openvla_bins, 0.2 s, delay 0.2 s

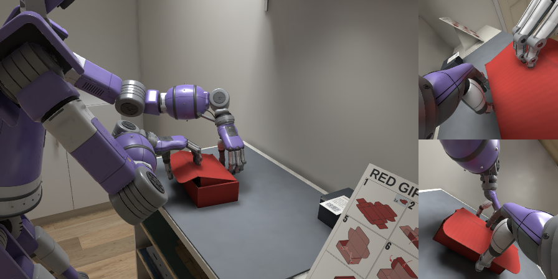R -69 77 1131, 43 76 49, 83 -54 12, 76, tips 10 -14 122, 21 77 125, 4 77 126, -13 77 121. L 57 92 1192, -7 94 35, -47 -34 82, 36, tips 14 -21 124, 21 -72 125, 4 -72 125, -12 -73 122. Base. Camera 1411, 2 -93 -37

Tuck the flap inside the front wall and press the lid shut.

136 124 129 128 129 127 153 128 127 127 128 128 128 128 127 127 128 128 128 128 128 128 128 128 128 96 129 127 128 128 128 129 128 128 128 128 128 128 128 128 128
